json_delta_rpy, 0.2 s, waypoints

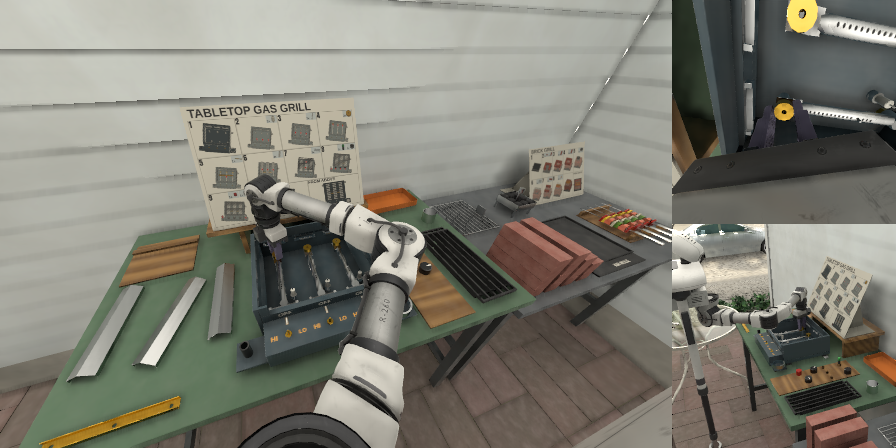R 788 -9 934, 0 0 -100, -93 -36 0, 26. Base. Head -19 38. Camera 252 -28 1440, 75 -25 -62, -32 -95 0

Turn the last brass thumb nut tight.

{"arm": {"position": {"x": -0.5, "y": 1.2, "z": 0.3}, "rotation": {"roll": 0.0, "pitch": 0.0, "yaw": -30.5}, "grip": 0.00}, "base": {"forward": 0.5, "left": 0.4, "turn_left": 0.0}}
